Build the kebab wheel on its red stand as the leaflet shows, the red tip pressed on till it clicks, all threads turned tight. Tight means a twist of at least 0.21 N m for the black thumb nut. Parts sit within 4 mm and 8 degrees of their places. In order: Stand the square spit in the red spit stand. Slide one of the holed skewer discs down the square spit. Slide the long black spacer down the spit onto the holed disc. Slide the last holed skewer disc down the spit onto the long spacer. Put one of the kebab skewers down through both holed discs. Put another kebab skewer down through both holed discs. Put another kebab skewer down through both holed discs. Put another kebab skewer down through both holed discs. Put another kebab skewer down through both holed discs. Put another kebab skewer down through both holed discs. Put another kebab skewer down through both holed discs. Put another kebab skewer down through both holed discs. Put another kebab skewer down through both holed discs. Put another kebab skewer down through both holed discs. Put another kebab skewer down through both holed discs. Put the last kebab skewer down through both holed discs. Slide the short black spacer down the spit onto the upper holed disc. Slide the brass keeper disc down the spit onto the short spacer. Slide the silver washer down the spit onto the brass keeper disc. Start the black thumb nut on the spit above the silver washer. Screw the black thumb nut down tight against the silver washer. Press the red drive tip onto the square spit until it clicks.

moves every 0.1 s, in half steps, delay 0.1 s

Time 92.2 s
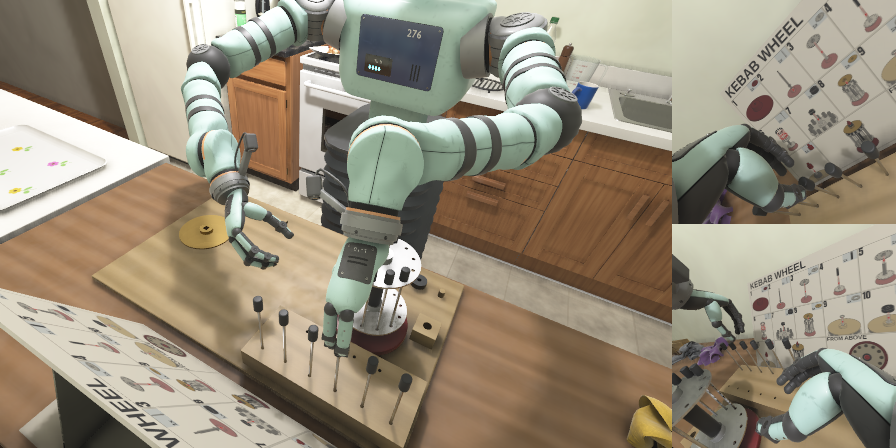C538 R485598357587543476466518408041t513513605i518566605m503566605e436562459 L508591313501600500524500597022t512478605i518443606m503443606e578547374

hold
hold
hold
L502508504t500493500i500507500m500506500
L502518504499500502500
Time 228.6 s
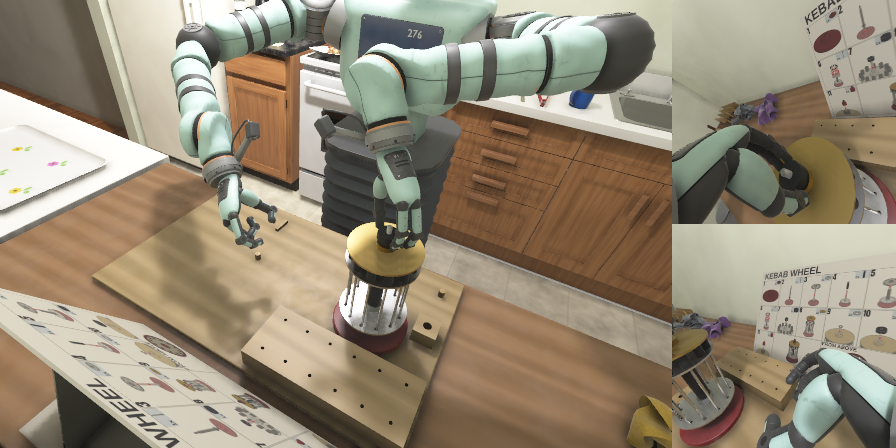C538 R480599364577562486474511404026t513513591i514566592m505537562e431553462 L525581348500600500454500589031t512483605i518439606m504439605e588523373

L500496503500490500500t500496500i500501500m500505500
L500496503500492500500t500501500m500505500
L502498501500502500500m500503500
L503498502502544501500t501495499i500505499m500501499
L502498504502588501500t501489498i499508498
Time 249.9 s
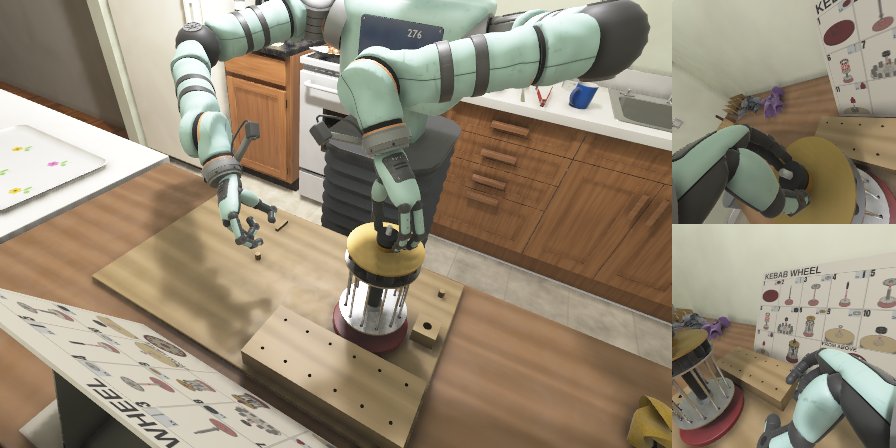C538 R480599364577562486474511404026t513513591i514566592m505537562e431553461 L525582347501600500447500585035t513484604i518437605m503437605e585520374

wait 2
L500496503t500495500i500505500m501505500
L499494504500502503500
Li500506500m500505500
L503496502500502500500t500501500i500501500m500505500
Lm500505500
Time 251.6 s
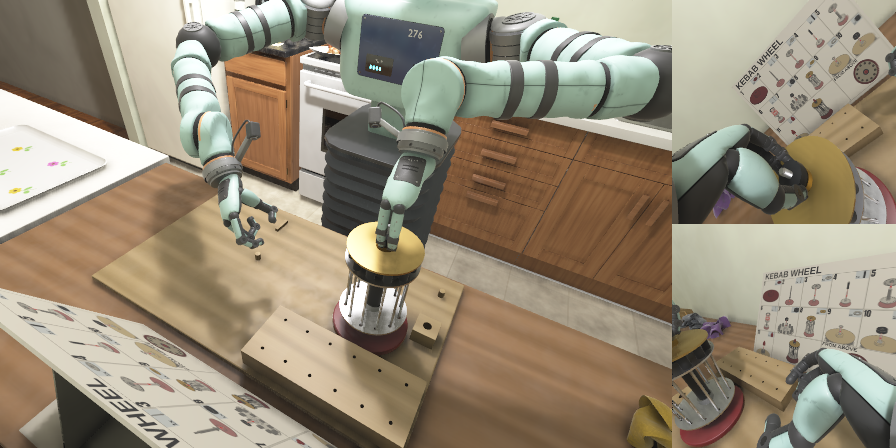C538 R480599364577562486474511404026t513513591i514566592m505537562e431553462 L525582348501600501543499590023t514479604i518443606m503445605e610532373

L499496502498552503500
L500496503500538503500t500477492i500518494m500507497
L499494504502536501500t499482495i500515496m500505498
L500496503500536500500t499481494
L500496503500542500500t500478493i499517495m501506498
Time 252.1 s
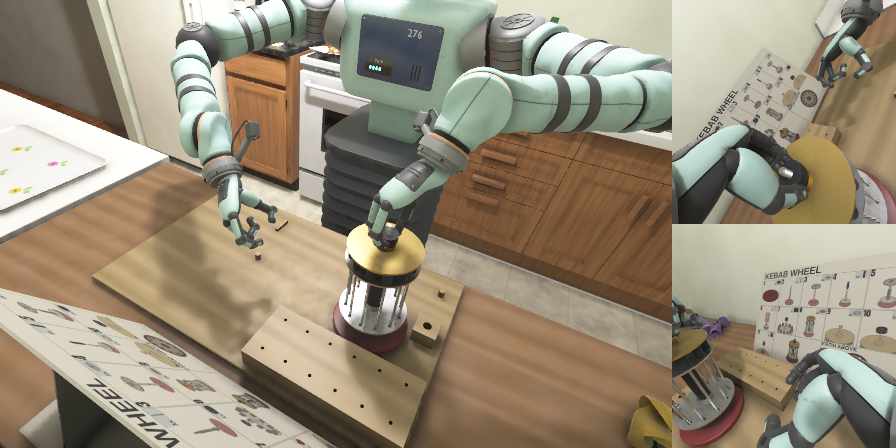C538 R480599364577562486474511404026t513513591i514566592m505537562e431553461 L525582347500600500582500557023t514479604i518443605m503445605e617535375

L500496503500566500500t500475491i499519493m501507497
L500496503500592500500t499477493i500518494
L500496503500606500500t498482495i500515495m501505498
L499496504499610502500
L498496506499610502500
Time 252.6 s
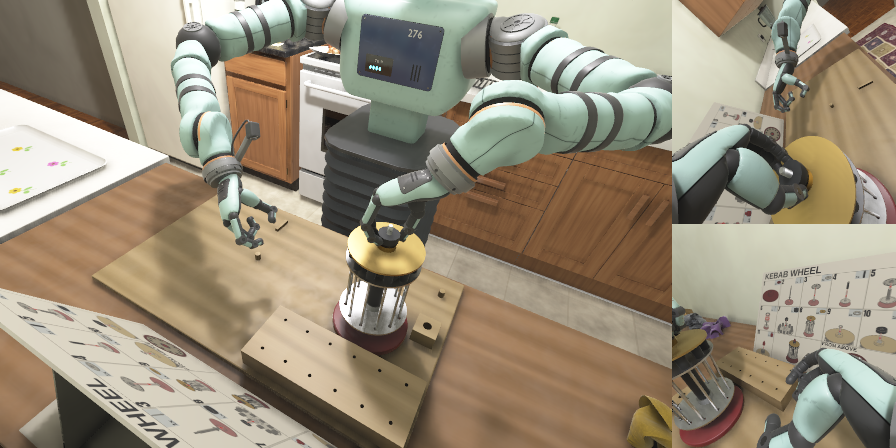C538 R480599364577562486474511404026t513513591i514566592m505537562e431553461 L525582347501600501600500491023t514479604i518442606m503445605e613541374

L499494504499602502500t498481494i500516495
L501494506499564502500t499478493i500517495m500506498
L501494506498524499500t499476491i500519494
L502494507t499474490i499520493
Lm500506498
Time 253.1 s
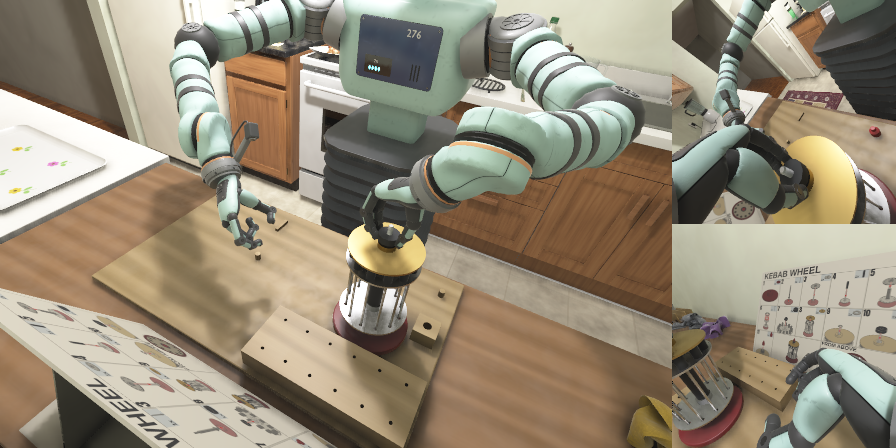C538 R480599364577562487475511404026t513513591i514566592m505537562e431552462 L525582347499600501571501429022t515479604i518443606m503446605e598544372

Lt498479493i499516495m500505498
L502496504500496500500t499492498i501506498m500502499
L499496504500492500500t500501500i501500500m501500500
L499494504500490500500t500501500i501499500m501499500
L502496504500488500500t500501500i500498500m500498500
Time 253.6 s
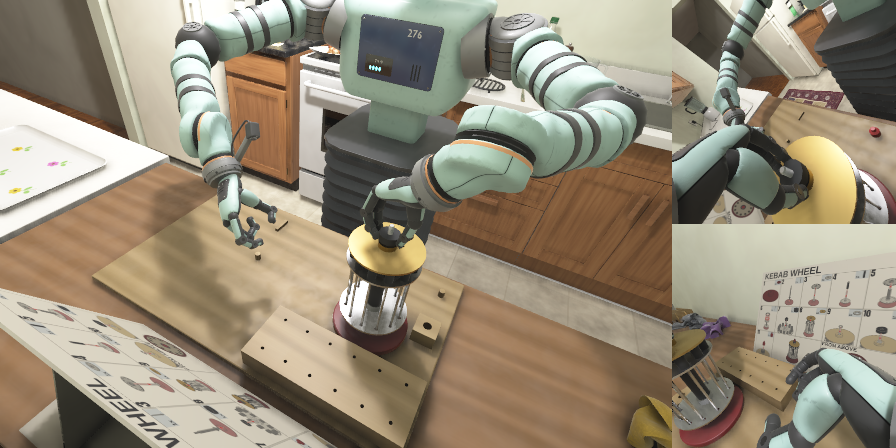C538 R480599364577562486474511404026t513513591i514566592m505537562e431552462 L525582347500600501573501431024t515480604i517442606m503446605e598544372

L502496504500486500500t500501500i500498500m500497500
L502496501500482500500t500504500i500495500m500493500
L500498503500454500500t499505500m500493500
L500498503500420500500t498503500i500497500
L502496504500404500500
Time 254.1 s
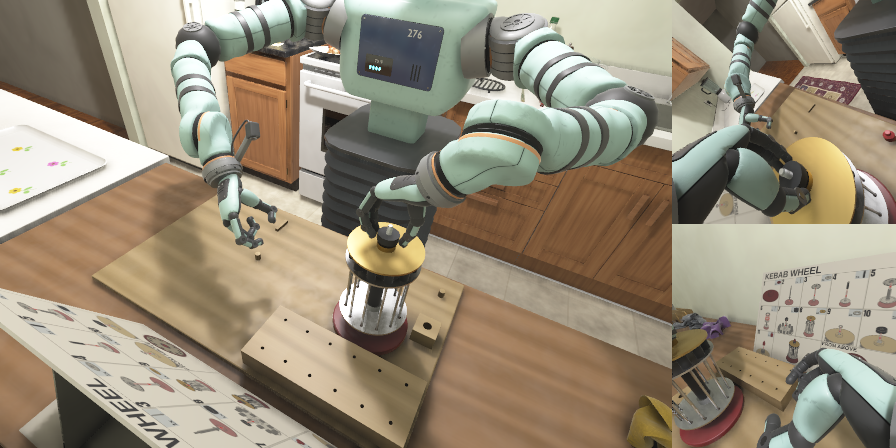C538 R480599364577562486475511404026t513513591i514566592m505537562e431553462 L525582347500600501586500449034t515484605i518437606m503439605e604544373

L502496504500400500500
L502498504500400500500i500501500
L499496504500400500500
L498496503500400500500
L497496500499404502500
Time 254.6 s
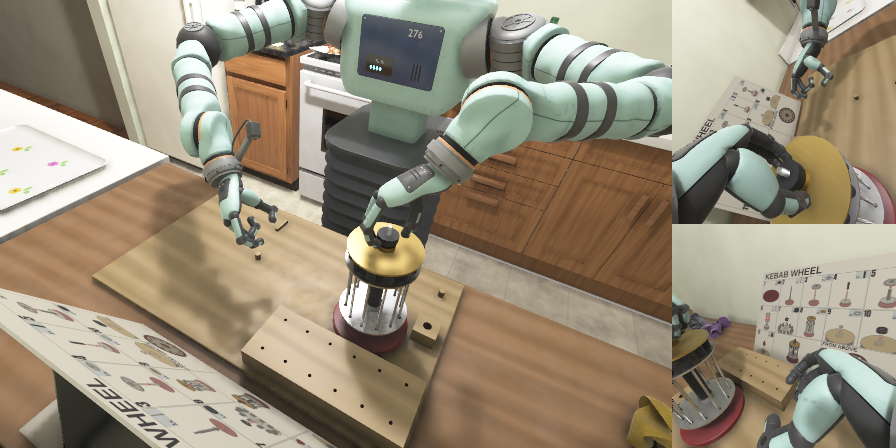C538 R480599364577562486474511404026t513513591i514566592m505537562e431553461 L525582348501600501592499539036t513485605i518436606m503437605e617536375

L500496500499438502500
L500496500499476502500
hold
hold
Lt500497500i500503500m500502500
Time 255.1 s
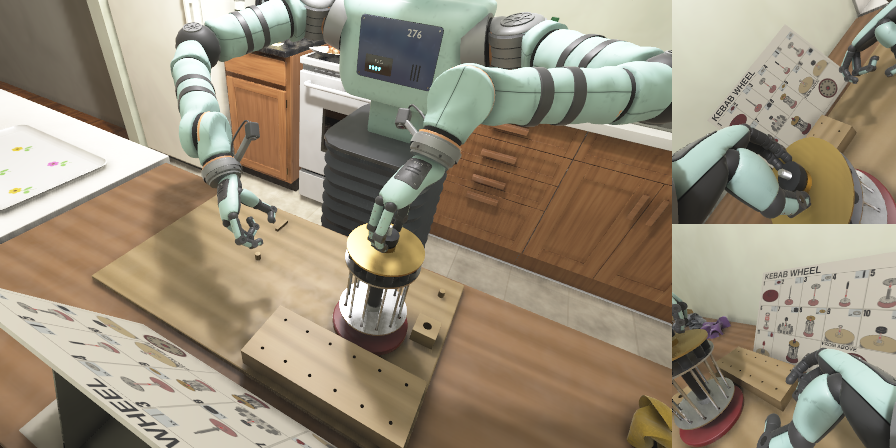C538 R480599364577562486475511404026t513513591i514566592m505537562e431553461 L525582347499600500564500577036t513485605i518437606m503437605e615533374

L500496503500502497500t500495500i500506500m500505500
Lt500495500i500506500
L499498504500502500500t500495500i500507500m500505500
L500498503500504500500t499500500m500505500
Lt500501500i500501499m500505500
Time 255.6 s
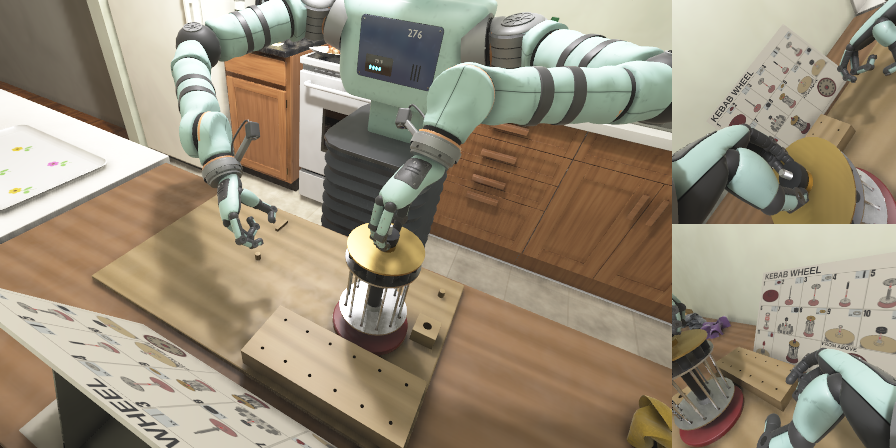C538 R480599364577562486474511404026t513513591i514566592m505537562e431553461 L525582348500600500565500576027t513481605i518442606m503442605e614533374

L500498503500504500500m500505500
L500498503500512500500m500503500
L500496503500540500500t500488498i500509498m500502499
L500496503500568500500t501479495i499514497m500504498
L502496501500580500500t500482495
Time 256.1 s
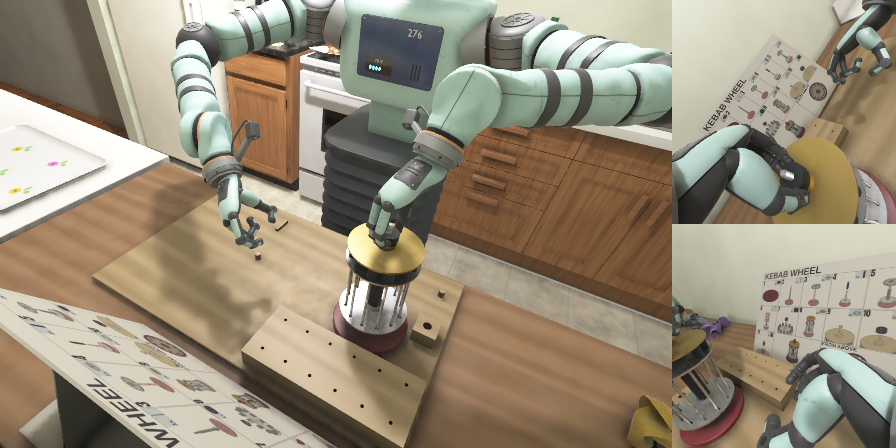C538 R480599364577562486474511404026t513513591i514566592m505537562e431553461 L525582348501600500581499559024t514481605i518443605m503446605e617534375

L503496502500582500500t499481494i499516495m501505498
L502496504499584502500t497480494i500519494
L499496504499584502500t496478493i500521493m501506497
L499496504500584500500t496475491i500523492m501507497
L501496506500580500500t495475491
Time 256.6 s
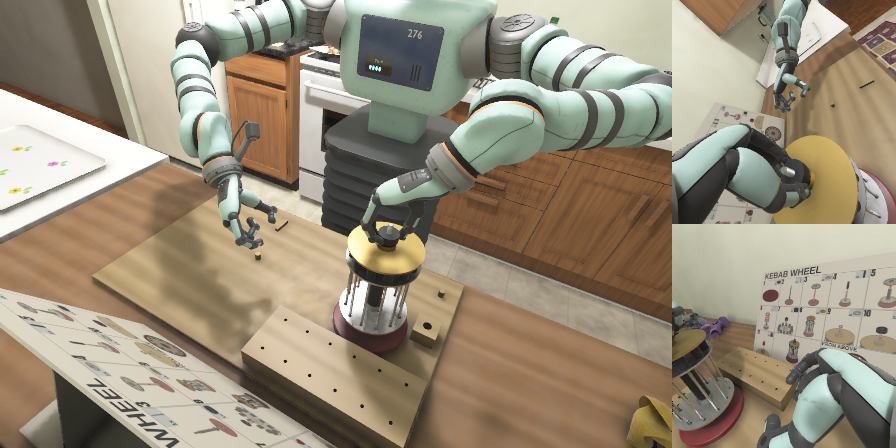C538 R480599364577562486474511404026t513513591i514566592m505537562e431553462 L525582347500600500599500486022t517479604i516443606m503447605e611541374

L501496506500550500500
L501496506500518500500t494475491
hold
hold
Lt493475491
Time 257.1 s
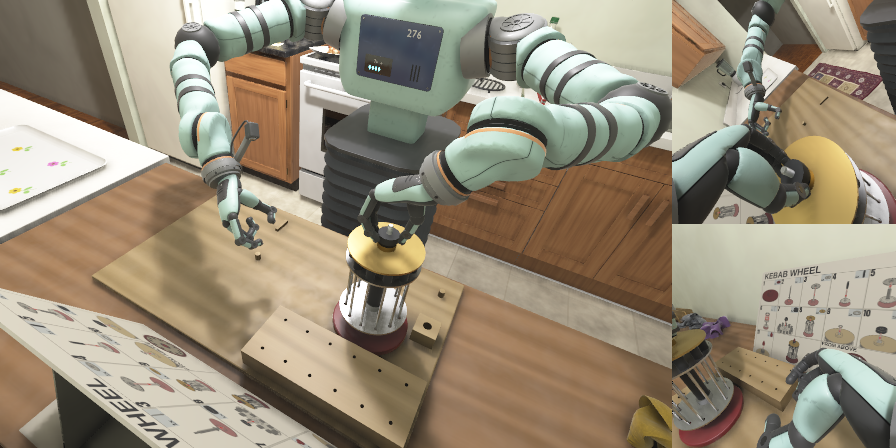C538 R480599364577562486475511404026t513513591i514566592m505537562e431552462 L525582347500600501591500458022t517479604i515443606m503447605e607543373

hold
L501496506498502499500
Lt492475491
hold
hold
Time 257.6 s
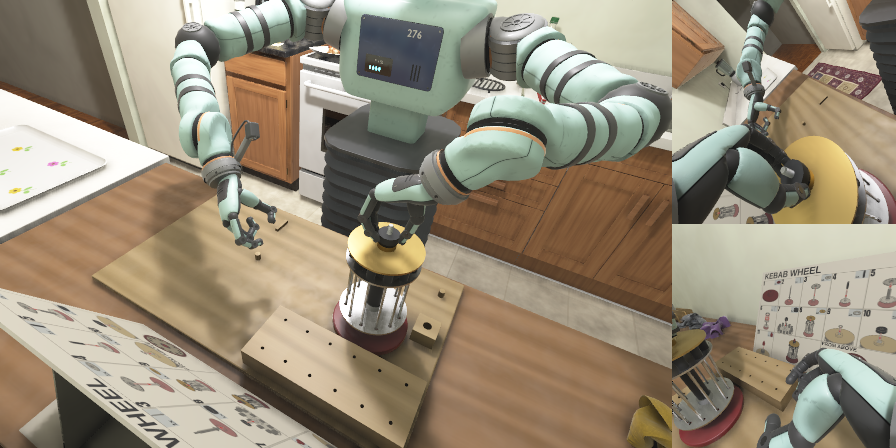C538 R480599364577562486474511404026t513513591i514566592m505537562e431552462 L525582347500600500591500458022t517479604i515443606m503447605e607543373

Lt495487497i501512497m500503499
Lt501500500i500501500m500501500
Lt501501500i500499500m500499500
Lt500501500i500498500m500498500
Lt499501500i500498500m500497500
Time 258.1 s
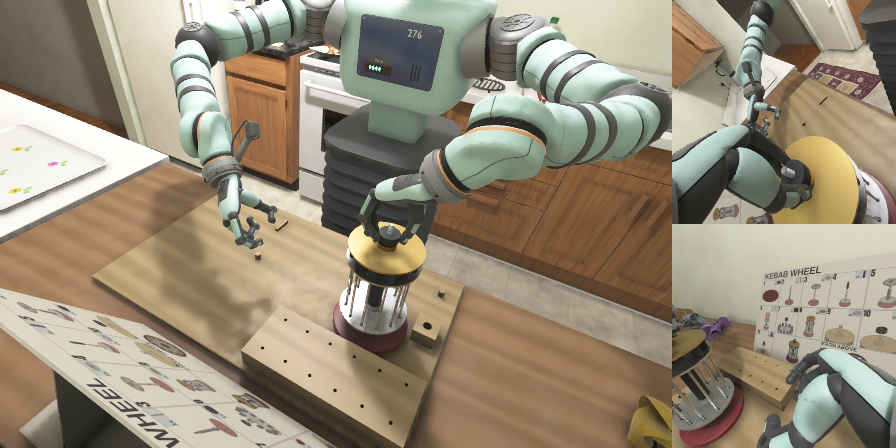C538 R480599364577562486474511404026t513513591i514566592m505537562e431552462 L525582347500600500591500458025t518481605i516441606m503447605e607543373

Lt499502500i500498500m500497500
Lt497506499i500495499m501491499
Lt497504499i501496499m501491499
Lt497502499i502498499m501494500
Lt498499500i502500500m500499501
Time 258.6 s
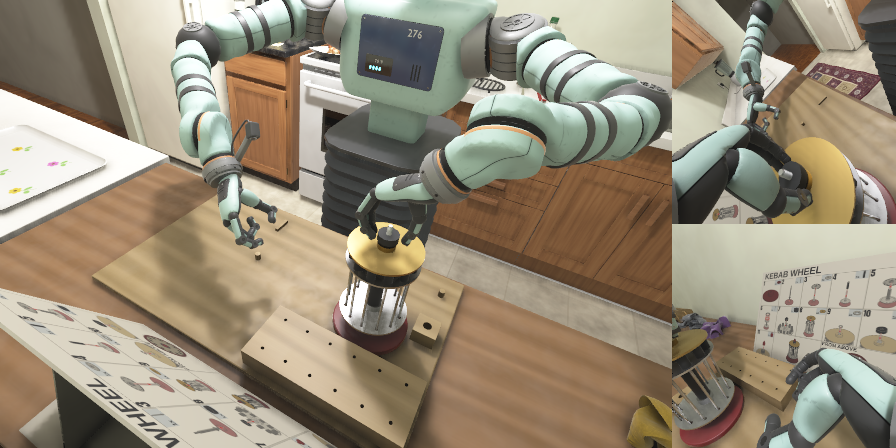C538 R480599364577562486474511404026t513513591i514566592m505537562e431553461 L525582348500600500590500457036t515486604i516436605m503438604e607543373

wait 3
Lt499500500
Rt501499503i499503504m500500504
Rt502493510i500510511m499502518
Rt501484512i502518512m498519535
Rt500480509i504519507m499546537
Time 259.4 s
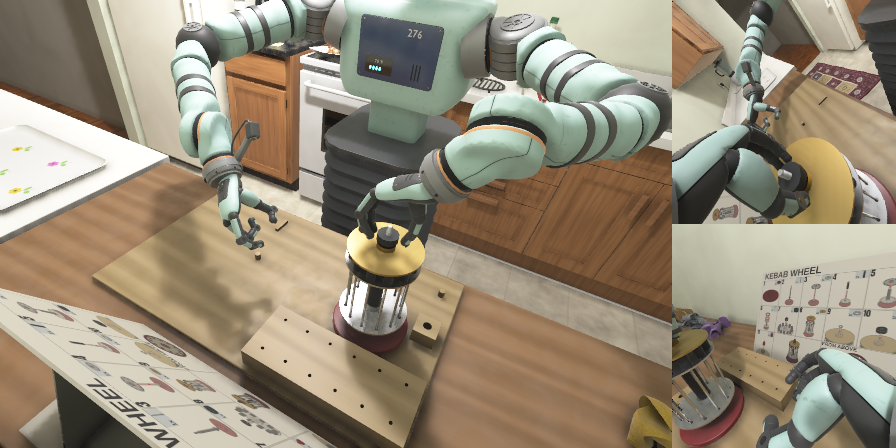C538 R480599364577562486474511404030t514511595i513570597m505536568e431553461 L525582348500600500590500457036t513485604i518436605m503437605e607543373

Rt500485504i504511502m499545524
Rt499492500i503504499m500531508
Rt499496499m500516500
hold
Rm500505499
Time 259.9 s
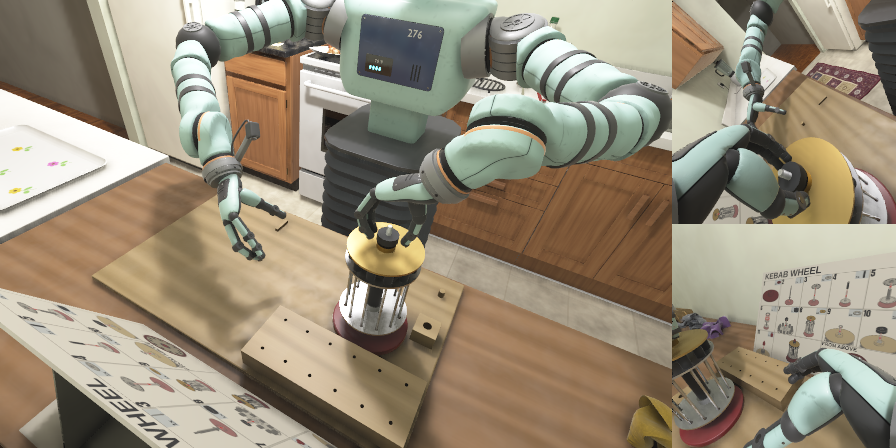C538 R480599364577562486474511404081t514491604i517587605m503585606e431553461 L525582347500600500590500457036t513485604i518436605m503437605e607543373

hold
Rm500501500
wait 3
R517500508498494509500t499510501i500496500m500494500 L500490503t500502500i500498500m500498500
R532504514496488515500t499516501i500491500m500489500 L500476503
R547508518496482519500t500515501i500491500m500488500 L506450499504494501500m500498500
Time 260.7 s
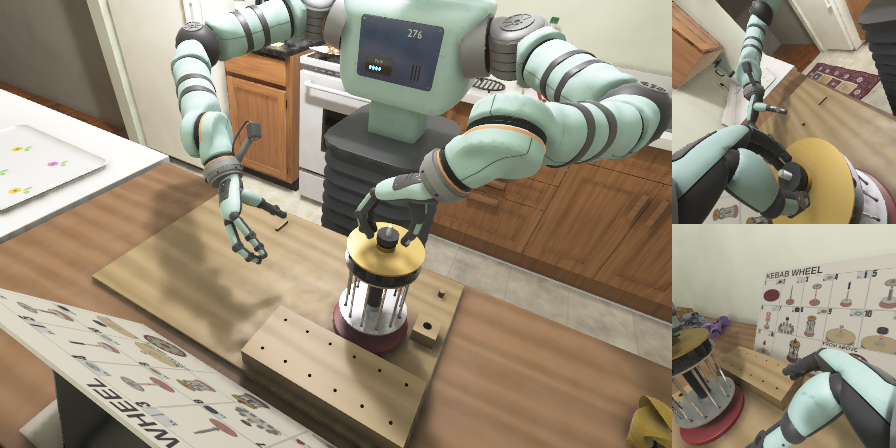C538 R481599364576564488476510403081t513491604i517584606m503588605e431552461 L525581348500600500590500457037t513485604i518436605m503436605e607542373

R557510521494478525500t500512500m500488500 L511430496509490504500
R562512524492476527500t500513500i500493499m500488500 L518450489515482506500
R562512524492476527500t500513500i500491499m500488500 L525482484521476506500
R562512524494476525500t500512500i500490500m500488500e523486472 L528502483522474507500
R562512524494476525500t500509500i500489500m500488500 L528508483524472508500
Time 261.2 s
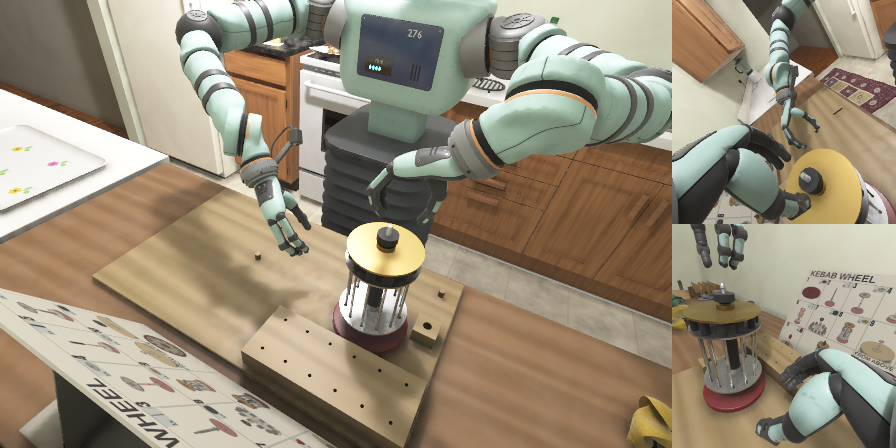C538 R496603369561579497495501400044t513514605i517570605m503569605e435545455 L528570345496599511595507470040t512487604i518435605m503434605e609538373

R564512525492476527500t500502500i500489500m500495500 L526510485524472508500
R561512526492478527500t500503500i500494500m500495500 L525510484524474508500
R560512527494478525500t500500499i500499500m500499500 L525510484524474508500e517530508
R561512526494476525500t500505499i500498499m500497499 L525512486522472507500e517542508
R561514526492476527500t500501500i500498500m500498500 L525516486522472507500e516546509
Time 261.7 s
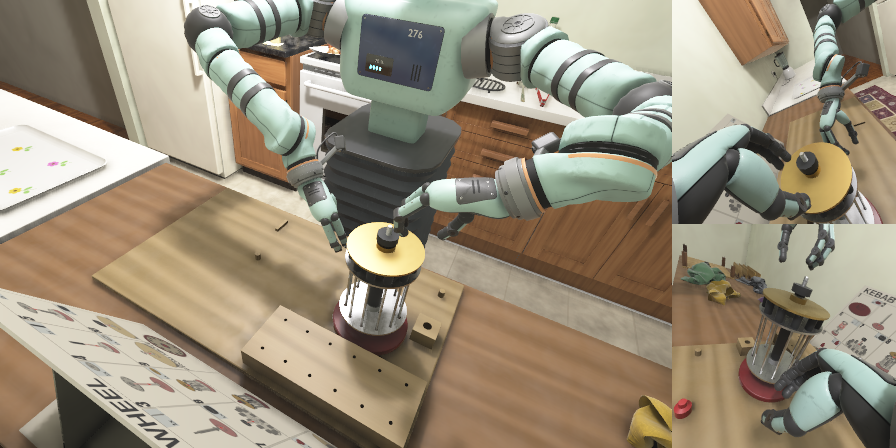C538 R512608375540592503517496402024t513521604i517558606m503558605e442542447 L535573340484594531598518498040t512487604i518434605m503434605e616543375

R561512526492476527500t500501500i500497500m500499500 L526518485524474508500e513540510
R559512525494476525500t501504499i500496499m500498499 L526518485522474507500e513540512
R559514525494478525500t500500501i500499500m500499500 L525520486522474507500e512544514
R560514527492478527500t500502500i500498500m500499500 L525522486522474507500e512542517
R558514526492478524500t500504499i500497500m500498500 L525524486524472508500e515536516
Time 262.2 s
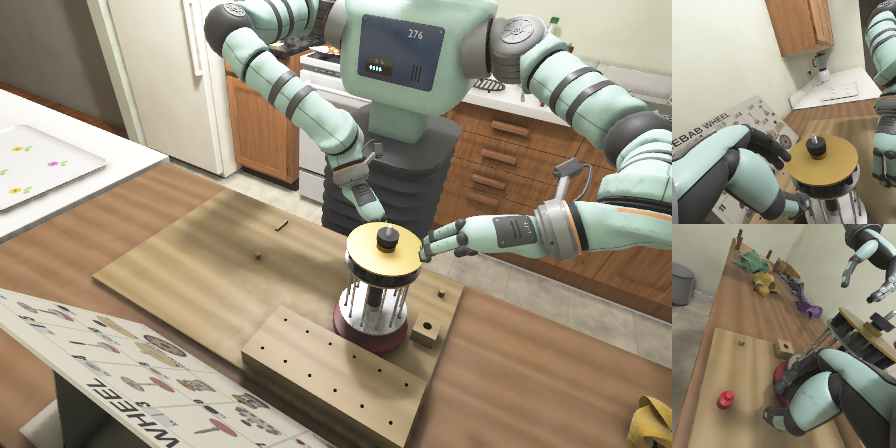C538 R528613381515599503540497408018t513525604i517554605m504556605e455539438 L542579336468583545594521527040t512487604i518434605m503434605e621555378

R543524520494482518500t500499500i500501500m500500501 L525526486524472508500e512536517
R525532514497490510500m500501500 L527530488522474507500e512534517
R511528508499496504500m500501500 L524530488522474507500e511534518
R502520504499498502500 L522532487522472507500e508538519
L525532486522472507500e508534519
